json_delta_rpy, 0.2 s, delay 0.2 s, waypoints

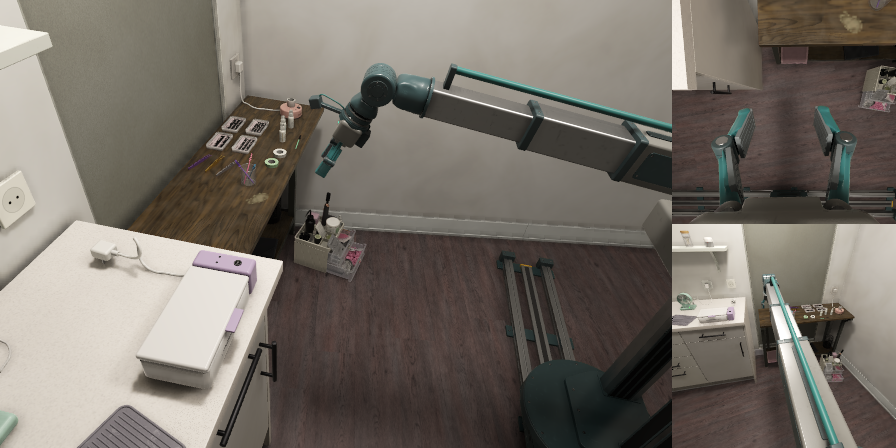R 969 25 1055, 44 1 -90, 3 -100 0, 64. Base. Camera 815 892 1598, 10 -77 -64, -98 -19 8

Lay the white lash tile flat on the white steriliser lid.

{"arm": {"position": {"x": -0.1, "y": 0.2, "z": 0.3}, "rotation": {"roll": 0.1, "pitch": -0.5, "yaw": 0.0}}, "base": {"forward": 0.9, "left": -130.2, "turn_left": 0.0}}
